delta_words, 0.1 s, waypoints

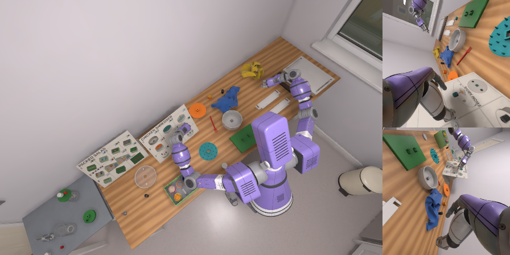R 467 1238 874, -24 81 54, -91 0 -41, 35, tips 15 12 124, 15 81 125, 6 44 74, -10 40 66. L -175 1285 545, -34 81 49, -82 0 -58, 35, tips 15 -13 124, 15 -81 126, 7 -44 74, -10 -40 66. Base. Camera 1471, -8 92 39, 100 9 0

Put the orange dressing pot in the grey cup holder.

R down 1 away 1 tipaway 0 open 1t499500500i500500500m500500500r500500499 L away 1 tipaway 0 open 1t500500500i500500500m500500499r500500499 B529415475
